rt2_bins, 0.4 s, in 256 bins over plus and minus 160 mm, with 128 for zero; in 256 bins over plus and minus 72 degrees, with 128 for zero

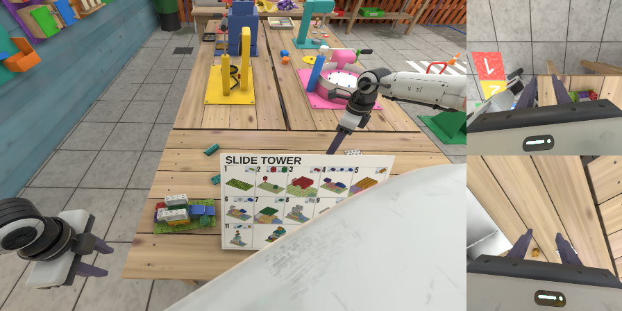R 374 -597 91, 0 1 -100, 40 -92 -1, 63. L 380 201 77, 0 0 -100, 93 -36 0, 40. Base. Head -29 50. Camera 137 -37 611, 56 -31 -77, -48 -88 0

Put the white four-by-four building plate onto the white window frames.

0 105 56 109 128 128 74 130 128 128 128 128 128 128 176 128 128 128 128 128
